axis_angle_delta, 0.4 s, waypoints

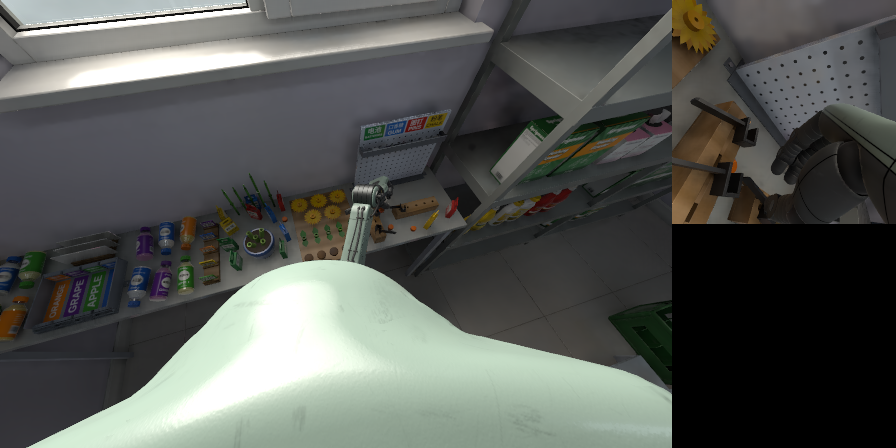R 599 -288 933, -8 -57 -82, 99 -13 0, 23, tips 20 35 149, 30 77 150, 8 77 150, -13 48 79. Base. Camera 96 -9 1679, 50 -7 -87, -14 -99 0

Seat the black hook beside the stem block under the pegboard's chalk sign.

position: 1.2 -1.1 -1.8; rotation: 0.98 -0.18 -0.01 5.6; gripper: 2.4; thumb: 0.0 0.0 0.0; index: 0.0 0.1 0.0; middle: 0.0 0.0 0.0; ring: 0.0 0.0 0.0
base: 0.0 0.0 0.0
